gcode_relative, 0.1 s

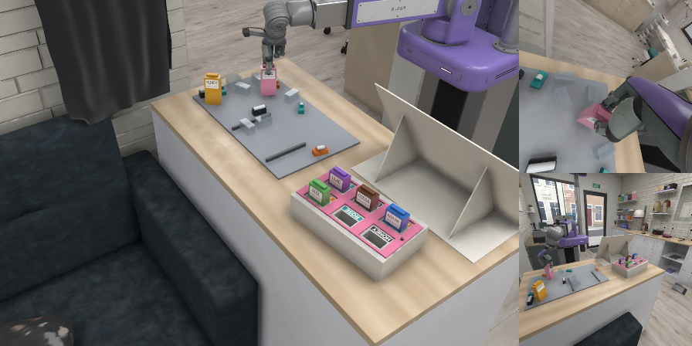R 540 -272 987, 8 11 -99, -55 -82 -14, 21, tips 14 26 122, 23 61 123, 6 62 123, -8 28 69, -16 30 59. Base. Camera 1454 959 1869, -44 -61 -65, -82 58 1

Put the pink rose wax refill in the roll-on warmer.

G91 G1 X3.5 Y10.4 Z11.8 A0.2 B0.2 C2.2 S5.6
M100 (little) -0.2 0.0 -1.4
